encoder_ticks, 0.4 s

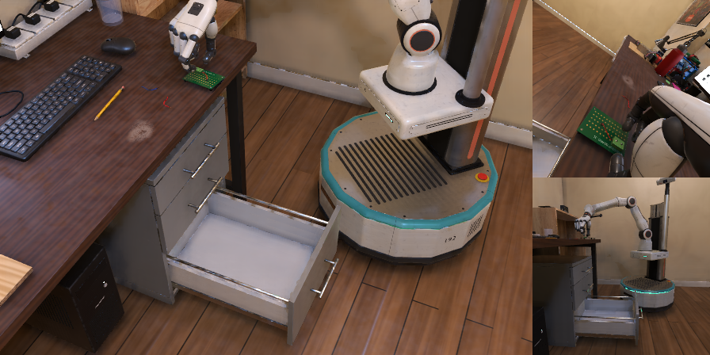R joints 22 25 85 30 66 -101, 718 -94 772, 10 9 -99, 77 62 14, 26, tips 23 34 155, 24 99 156, 9 62 106, -14 57 94, -30 56 85. Torso joints 219. Camera 1042 1329 1722, -25 -68 -69, -94 35 -1
2297,2330,3014,2393,2797,895,26,23,34,155,24,99,156,9,62,106,-14,57,94,-30,56,85,219

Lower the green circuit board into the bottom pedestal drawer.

2297,2340,3036,2422,2768,872,26,23,34,155,23,99,156,9,62,106,-14,57,94,-30,56,85,219
